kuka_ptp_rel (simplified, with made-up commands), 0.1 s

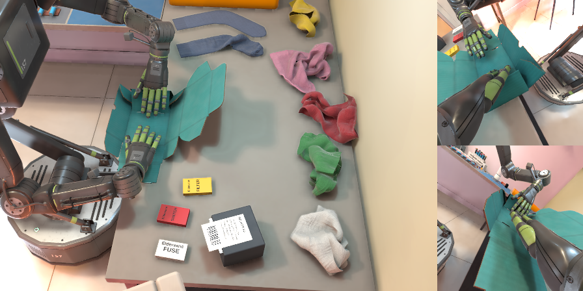R joints 16 29 -10 91 90 -88 -71, 409 -158 741, -3 39 -92, 5 92 39, 29, tips 55 104 74, 27 146 94, 5 150 105, -16 133 109, -40 120 88. L joints 47 31 -50 97 77 -94 -34, 401 113 775, -19 24 -95, 1 97 24, 30, tips 57 -104 74, 26 -142 99, 7 -156 98, -16 -146 96, -39 -126 81. Torso joints 339. Base. Camera 699 -933 1853, -3 61 -79, 100 6 0

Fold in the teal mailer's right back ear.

R: PTP_REL {A1 -0.66, A2 1.97, A3 1.88, A4 -0.08, A5 0.83, A6 -0.35, A7 -0.77}
R: GRIP(30.2)
R: SET_ring({ring_x -0.7, ring_y 1.9, ring_z -1.4})
L: GRIP(26.9)
L: SET_index({index_x -1.1, index_y 2.8, index_z 3.7})
L: SET_middle({middle_x -0.1, middle_y 1.2, middle_z 0.2})
L: SET_ring({ring_x -0.1, ring_y 0.2, ring_z 1.2})
